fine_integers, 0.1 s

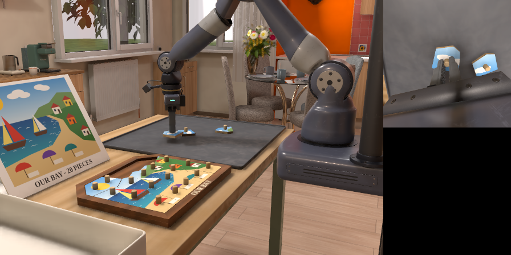R 560 18 50, -1 0 -100, 53 -85 0, 11. Base. Camera -79 1138 376, 44 -87 -24, -89 -45 0
55998,1785,4966,30174,8708,-121,1115,0,0,0

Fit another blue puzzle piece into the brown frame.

55569,4826,7603,28935,12401,-164,1,9,-22,2
